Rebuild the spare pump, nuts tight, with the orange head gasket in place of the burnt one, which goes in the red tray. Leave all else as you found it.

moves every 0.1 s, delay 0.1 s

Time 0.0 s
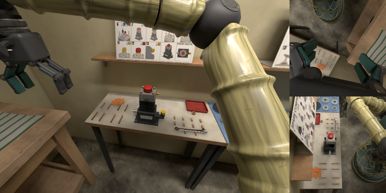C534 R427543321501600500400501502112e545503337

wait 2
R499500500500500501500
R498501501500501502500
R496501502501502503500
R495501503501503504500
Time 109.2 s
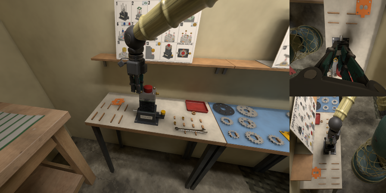C534 R491573372500600500532500595013e572467297

R499500489500451500500e534519521
R501500489500448500500e535522522
R503500490500448500500e534523521
R505500491500448500500e533525521
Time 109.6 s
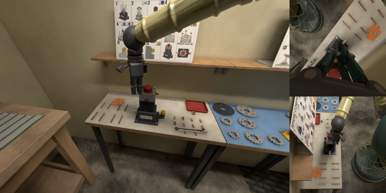C534 R491573368500600501458499591012e586475305

R506500492499449500500e531526521
R508500494499449500500e530527520
R509499495500449499500e528528519
R509499497500454499500e524526517
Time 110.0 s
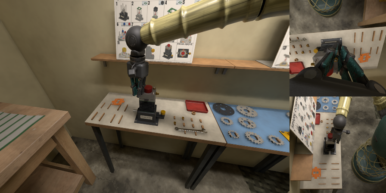C534 R494573365500600501406499535012e600487313

R506499499500471499500
R501499500500493500510
R496500501500520500507
R492500502499541500500e478478487
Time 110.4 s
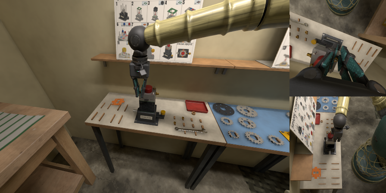C534 R495573365499600500403499523020e601489314

R490499503499550499500e473476485
R491499506500552500500e472475483
R493500507500551500500e471475481
R495500507500550500500e470476481
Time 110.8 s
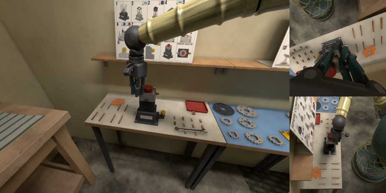C534 R491573367500600500446500584019e589478307

R496499509500550500500e470478480
R498499509500551500500e469479480
R500500509500551500500e468480479
R501500509500547500500e469483480
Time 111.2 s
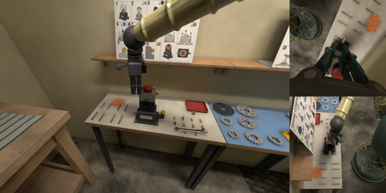C534 R491573371500600500519500598019e575469299

R501499505500529500500e481490487
R500499501501506500481
R500500496501480500500
R499500492500459500500e528514517
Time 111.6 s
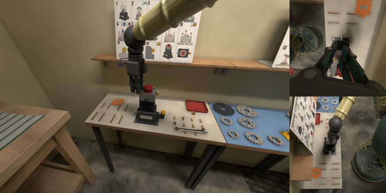C534 R491573372500600501532499595014e573467297

R499500490500450500500e535520522
R501500489500449500500e535522521
R503500490500449500500e534523521
R505500491499449500500e533524521
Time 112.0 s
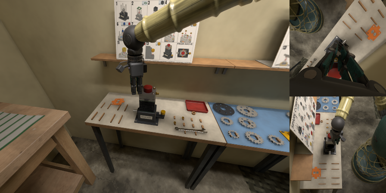C534 R491573368500600501458499591012e587476305

R506500492499449500500e531526520
R508500494500449500500e530527519
R509500495500449500500e528527518
R509500497500453499500e523525517
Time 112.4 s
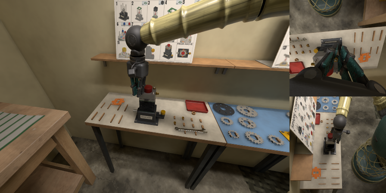C534 R494573365499600501407499536012e600487313

R506500499500471499500e513517511
Re504506504
hold
R500500500500500500500
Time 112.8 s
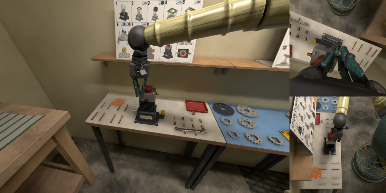C534 R495573365500600500401500510012e604491316

hold
hold
hold
R499500500500504500510
R496500501499522500507
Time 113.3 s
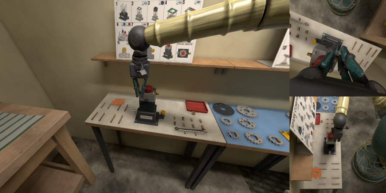C534 R495573365499600500401499510012e603491316

R492500502499541500500e479478487
R490499503500549500500e474475485
R491499505500551500500e472475483
R493499507500551500500e471476482
